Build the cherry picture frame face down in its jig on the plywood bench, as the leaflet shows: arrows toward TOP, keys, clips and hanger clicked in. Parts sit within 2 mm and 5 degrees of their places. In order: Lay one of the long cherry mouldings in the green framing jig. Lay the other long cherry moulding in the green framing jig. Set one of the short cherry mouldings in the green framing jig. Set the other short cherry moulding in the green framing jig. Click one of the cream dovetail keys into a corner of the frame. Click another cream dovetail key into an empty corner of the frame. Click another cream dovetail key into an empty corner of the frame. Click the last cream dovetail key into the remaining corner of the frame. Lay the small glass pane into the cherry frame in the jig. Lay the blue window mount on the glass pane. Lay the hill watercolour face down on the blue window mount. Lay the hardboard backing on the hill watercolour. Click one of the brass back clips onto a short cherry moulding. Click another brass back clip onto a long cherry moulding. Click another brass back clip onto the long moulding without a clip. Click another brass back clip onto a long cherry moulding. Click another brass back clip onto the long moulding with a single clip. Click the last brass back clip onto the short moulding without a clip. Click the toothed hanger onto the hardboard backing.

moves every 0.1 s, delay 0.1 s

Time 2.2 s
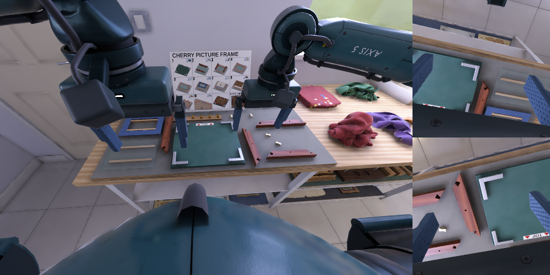C548 R537563319499600501400499493110e608520296 L475547287499600500400499492110e402503285 E496548

hold
B503502500
B511509500
B523517500
B533524500
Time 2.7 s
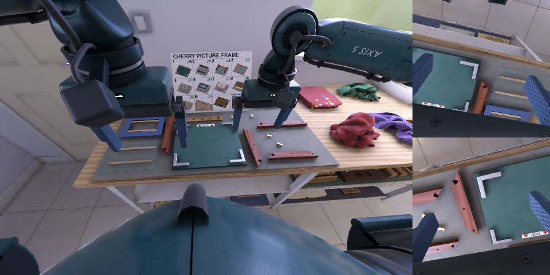C548 R536563319499600501400499493110e608521296 L475546287499600501400499492110e403503285 E496548

B539529500
B541531500
B540530499
B536526499
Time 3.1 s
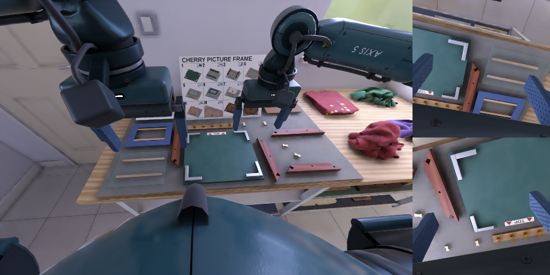C548 R537563319499600501400499493110e610520294 L476547287499600500400499492110e404503283 E496548

B528521500
B518513500
hold
hold
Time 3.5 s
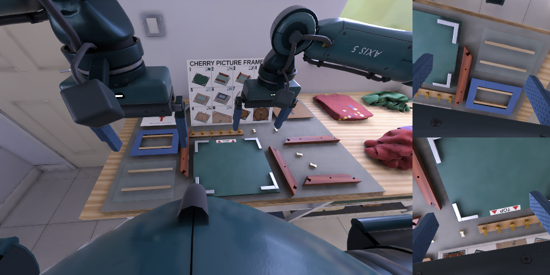C548 R537563319500600500400500493110e609520295 L476547287500600500400500492110e403503285 E496548

hold
hold
hold
hold
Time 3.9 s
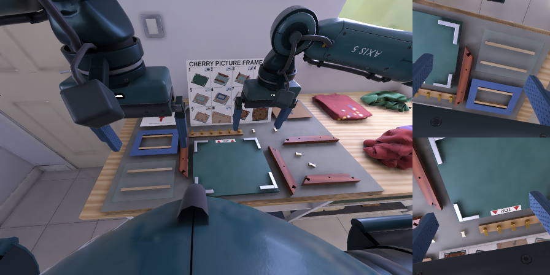C548 R537563319499600501400499493110e608520296 L476547287499600500400500492110e402503285 E496548

hold
R513506505500507500500 L494512504
R526513511500514500460 L487526510500500500460
R538520515500520500460 L482537515500500500460
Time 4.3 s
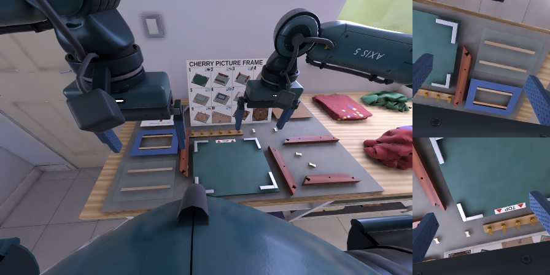C548 R540565320499600501400499500110e609521295 L474550288499600500400499492110e401504285 E496548

R545523518500524500460 L479544517500500500460
R549524519500526500460 L477546517500500500460e480529492
R550524519500527500461 L478545517500500500460e481525490
R549524519500527499500 L482537514500500500463
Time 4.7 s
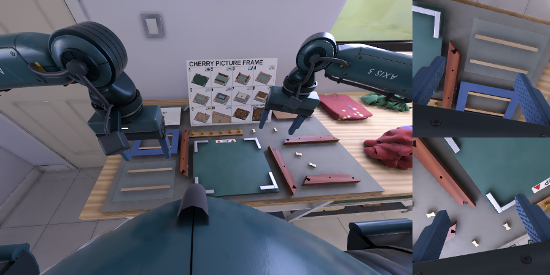C548 R559575328499600500406499535074e620527285 L465568295499600500400499492079e393516283 E496548

R549525520500527499500 L486527510
R549525520500526500500 L493513505
R550525519501526500500e509506485 L498504501
R549524519501526499500e506502489 L500500500
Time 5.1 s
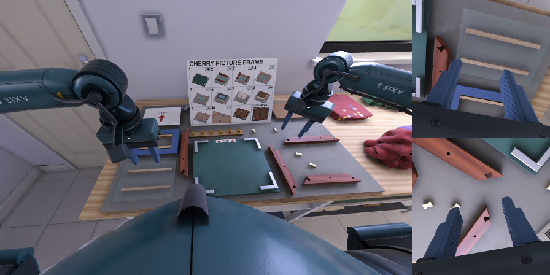C548 R580585337499600500427499568049e626532277 L460578299500600499400500492046e388523280 E496548

R549524520500527499500
R549524520500527500500
R549524520501526500500
R548523519501526499500
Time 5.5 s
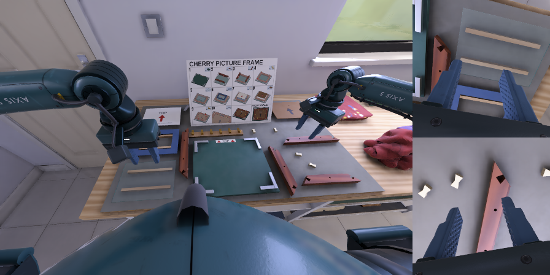C548 R602596346499600500460500592049e627534275 L460578299500600500400500492046e388523280 E496548

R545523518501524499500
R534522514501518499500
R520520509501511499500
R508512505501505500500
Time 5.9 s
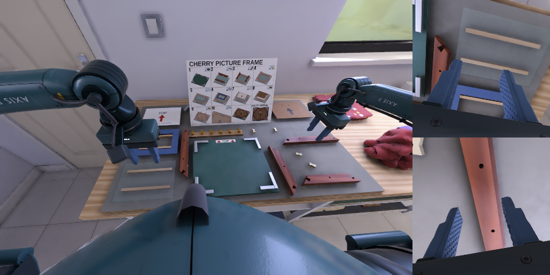C548 R618606352500600501490499599049e625537277 L460578299500600500400500492046e388523280 E496548

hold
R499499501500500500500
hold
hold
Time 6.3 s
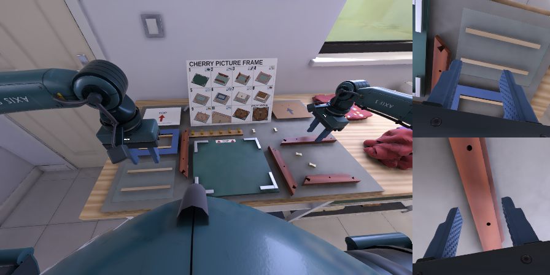C548 R620608353500600501493499600049e625538279 L460578299500600500400500492046e388523280 E496548

R500500500
hold
R498500500
R490499499
R482499497
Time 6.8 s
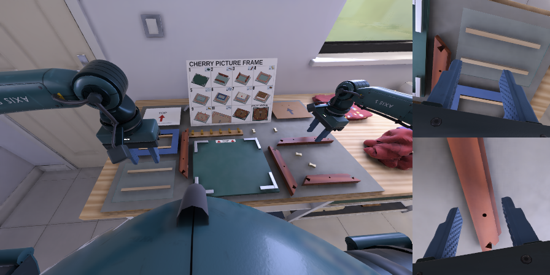C548 R619608353500600501493499600049e624538279 L460578299500600500400500492046e388523280 E496548

R482501497
R487505497
R493505499
hold
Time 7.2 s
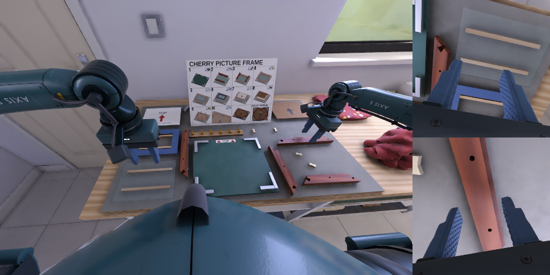C548 R613608352500600501493499600049e625538278 L460578299500600500400500492046e388523280 E496548

hold
hold
R499504501501500500496
R499508502
R499515501
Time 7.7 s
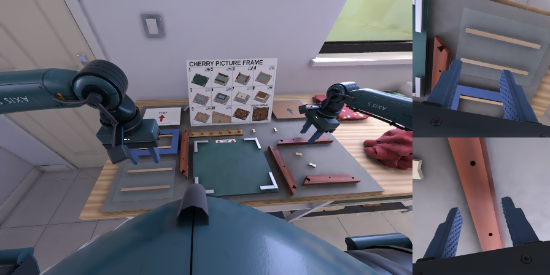C548 R612609352500600502493498600047e625539279 L460578299500600500400500492046e388523280 E496548

R499519501
R500514500
R500506500
R500501500
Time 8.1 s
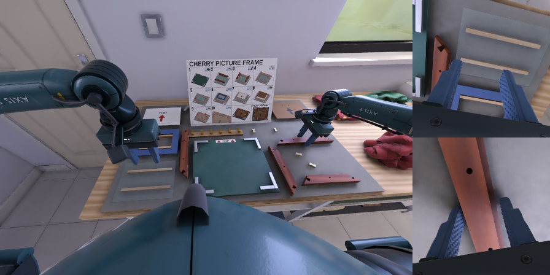C548 R611616353500600502493498600045e624541280 L460578299500600500400500492046e388523280 E496548

hold
R500500500500500500460
R500500500500500500460
R500500500500500500460
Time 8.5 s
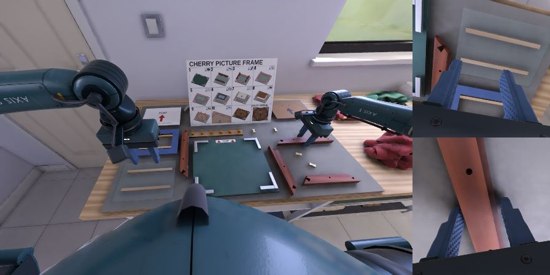C548 R611616353500600502493498600036e623541280 L460578299500600500400500492046e388523280 E496548

R500500500500500500464
hold
hold
R500484500
R497469498
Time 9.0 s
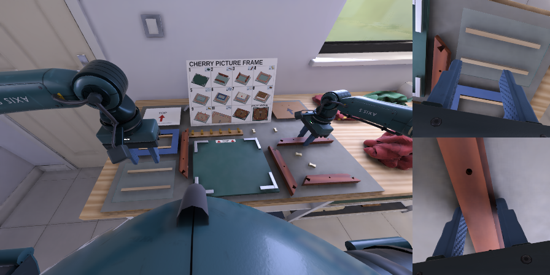C548 R611616353500600502493498600035e623541280 L460578299500600500400500492046e388523280 E496548

R483467491500500501500
R468475482e507490490
R458486475e506492491
R453496471499500501500e504497493
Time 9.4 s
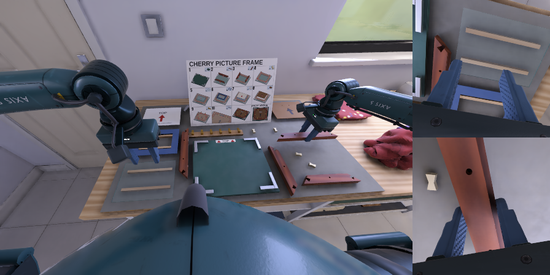C548 R605604349499600502492498600035e626537276 L460578299500600500400500492046e388523280 E496548

R450500471e502498497
R450500471
R450500470500500502500
R450500470
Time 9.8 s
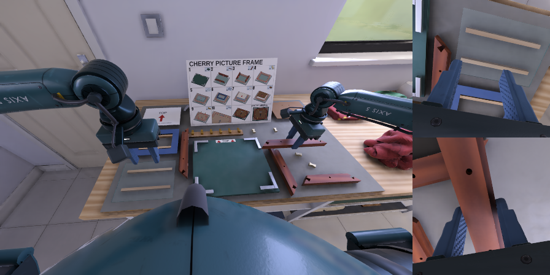C548 R584603336499600502492498600035e627535274 L460578299500600500400500492046e388523280 E496548

R449500470
R449500471499500501500
R450500471
R450500470
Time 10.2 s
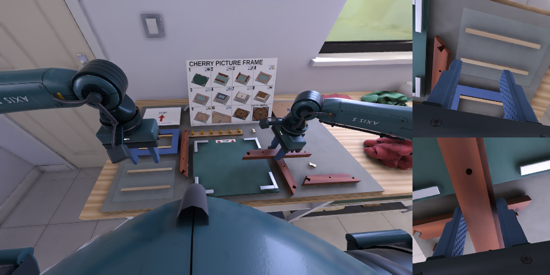C548 R563603323497600501493498600035e625537279 L460578299500600500400500492046e388523280 E496548

R451500471500500501500e479502527
R451499471e475500530
R451499471
R453501472499500501500
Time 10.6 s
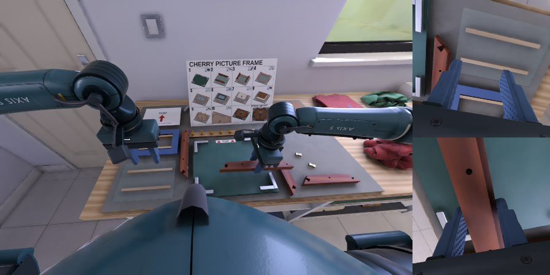C548 R542603310497600501493498600035e616538290 L460578299499600500400499492046e388523280 E496548

R465509479
R479515488500500501500
R491512494
hold
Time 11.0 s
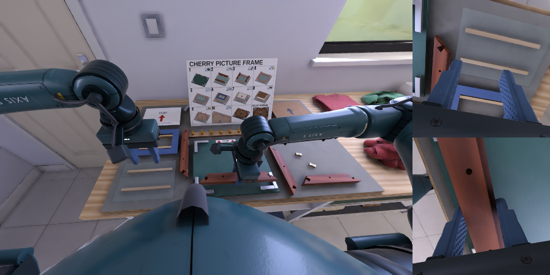C548 R526606301496600501493499600035e603542300 L460578299500600500400500492046e388523280 E496548

hold
hold
R501503500
R501506500
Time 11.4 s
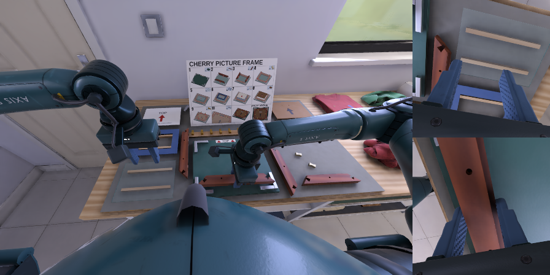C548 R526608301495600501493499600035e603543301 L460578299500600500400500492046e388523280 E496548

R501508500
R501507500
R502504500
R502502500
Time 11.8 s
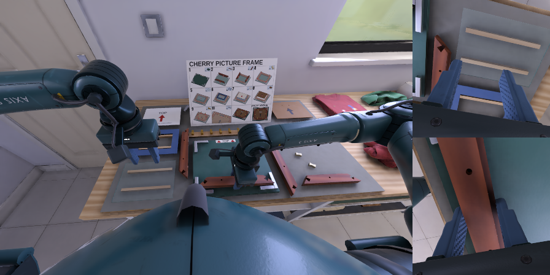C548 R526611301496600501493499600035e603544300 L460578299500600500400500492046e388523280 E496548

R501502500500499499500
R501502500
R500502499500500498500
R500503499501500498500
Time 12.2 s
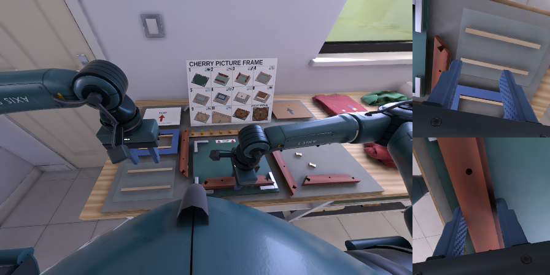C548 R527612301497600501492499600035e603545300 L460578299500600500400500492046e388523280 E496548

R500503499501500498500
R500503499500500498500
R500502499
R500502499
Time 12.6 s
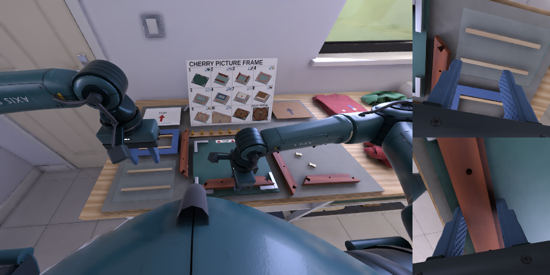C548 R527613300500600501492499600035e601545301 L460578299500600500400500492046e388523280 E496548

hold
hold
R500501500500500500510 L487500499500499500500
R499498500 L472500498
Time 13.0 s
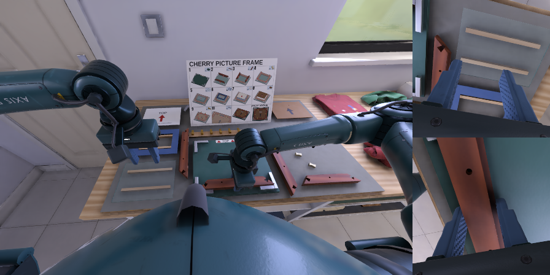C548 R527613300500600501492499600035e601545301 L460578299500600500400500492046e388523280 E496548

R497485501500502500500 L458500497500499500500
R492472505500507500504e494484506 L450500497500499500500
R476476515500522500500e478488515 L446500496500499500500
R459487526500538500500e460497522 L445501496
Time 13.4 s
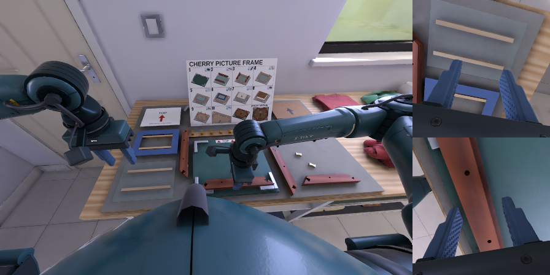C548 R524606302500600502501498600049e600542303 L441578297500600500400500491046e377526265 E496548

R449495532500546500500 L446501497500499501500
R447499533500548500500 L449500497500498501500
R447501533500549500500 L459500497
R447501533501549500500 L471500498
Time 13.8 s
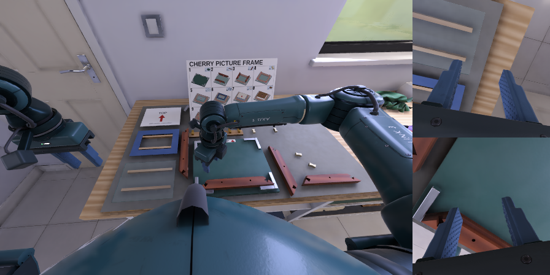C548 R502604314500600500563500577049e580543311 L419578295500600500401500489046e369530244 E496548

R447501533501549501500 L485500499
R450502532502547501500 L495500500
R465510523501534500500
R479518514501520500500
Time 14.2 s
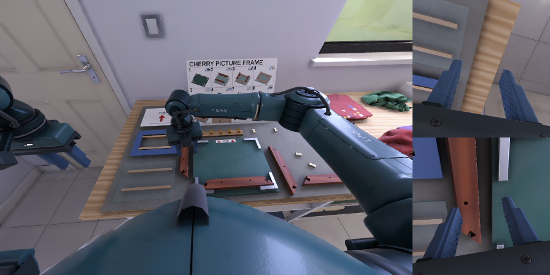C548 R481604327500600499598500519049e557545314 L413578295499600499401499489046e368532237 E496548

R492515507
R498505502501502501500
hold
hold
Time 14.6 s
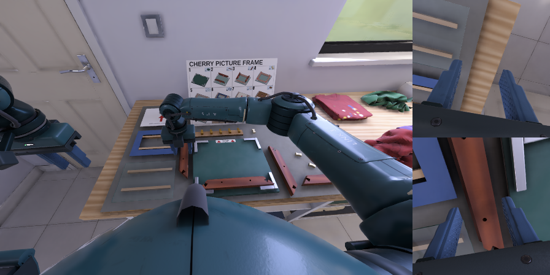C548 R477609329500600500600500508049e551548313 L414578295499600499401499489046e368532237 E496548

R500504500500500500496
R500508499
R500515499
R500519499
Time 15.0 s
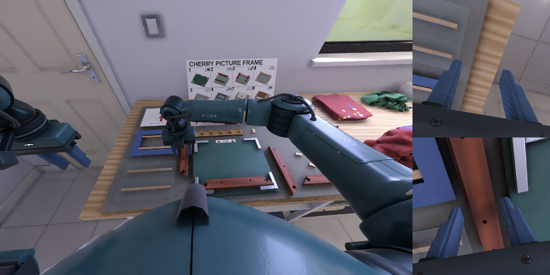C548 R477611329500600500600500508045e551549313 L414578295499600500401499488046e368532237 E496548

R500514500
R500506500500500500460
R500501500501500500460
R500500500501500500464
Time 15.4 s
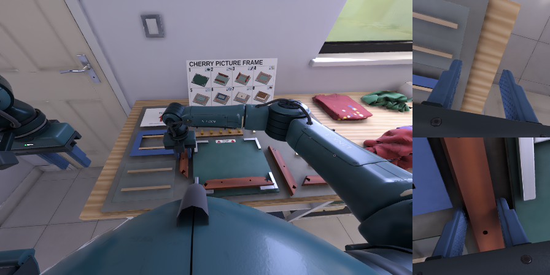C548 R477616329500600500600500508036e550552312 L414578295499600500401499488046e368532237 E496548

hold
R500497500
R500484500
R503470501500498500500
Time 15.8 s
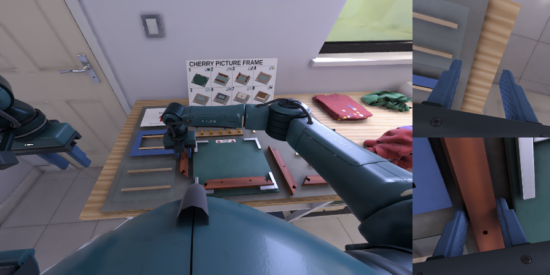C548 R477615329500600500600500508035e550552312 L414578295499600499401499489046e368532237 E496548

R516466504500487500500
R531473508499474499500
R542485511499465499500
R547495512499461499500
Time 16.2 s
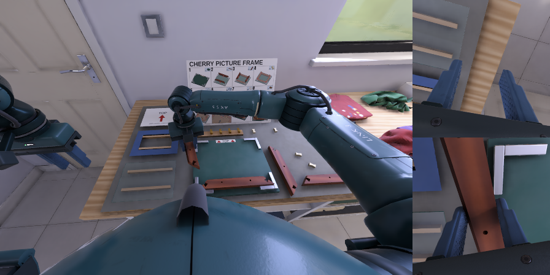C548 R486603332500600500594500533035e557545314 L414578295499600500401499489046e368532237 E496548

R549499512499460499500
R550500512499459499500
R549500513499459498500
R549500513499458498500
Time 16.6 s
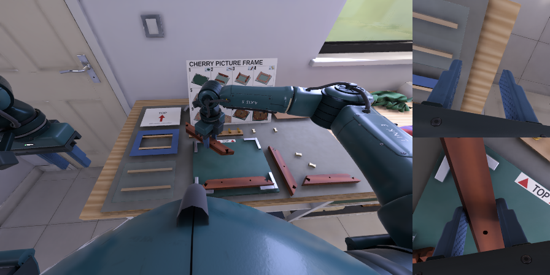C548 R510602338502600501552499585035e580542312 L414578295499600500401499488046e368532237 E496548

R549500512499458499500
R547501512499461499500
R536509509499470499500
R522516505499481499500
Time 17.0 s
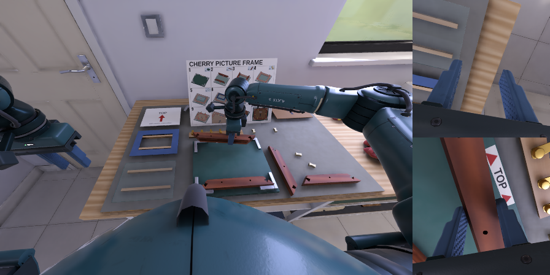C548 R528603343503600501504499600035e591540308 L414578295499600500401499488046e368532237 E496548

R510513502500491499500 L499500500
hold
hold
hold
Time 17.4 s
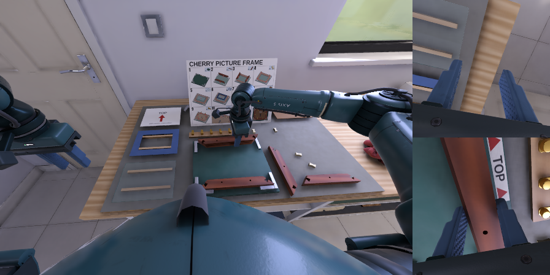C548 R532607344504600501492499600035e595542306 L413578295499600499401499489046e368532237 E496548

R499503500
R498506500
R498508500
R499507500
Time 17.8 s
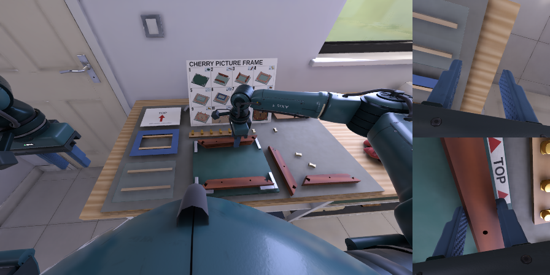C548 R531609344504600501492499600035e594543306 L413578295499600500401499488046e368532237 E496548

R499504500
R498502500500500501500
R498502500
R499502500500500501500
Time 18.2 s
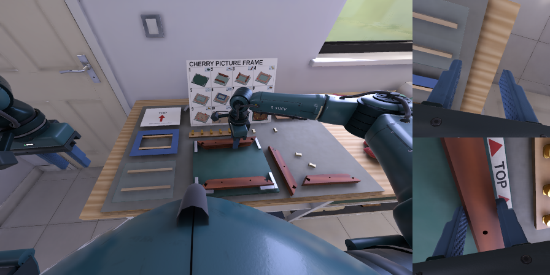C548 R531611344503600501492499600035e594544306 L413578295499600500401499488046e368532237 E496548

R500502500500500502500
R500503501
R500504501500500502500
R500504501500500502500
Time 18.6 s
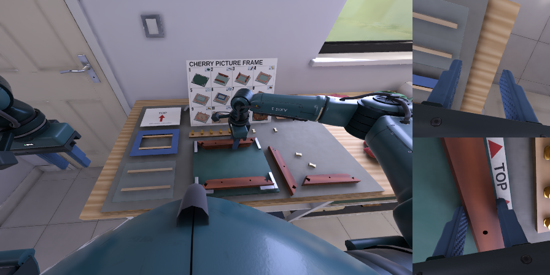C548 R530612344501600501492499600035e594545305 L413578295499600500401499488046e368532237 E496548

R500503501
hold
R500501500
R500501500500500500500
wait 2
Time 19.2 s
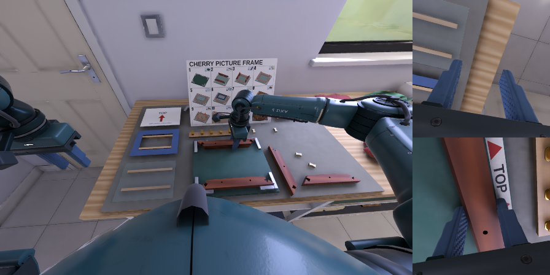C548 R530613344499600501492499600035e595545305 L413578295499600500401499488046e368532237 E496548

R500501500500500500510
hold
hold
hold
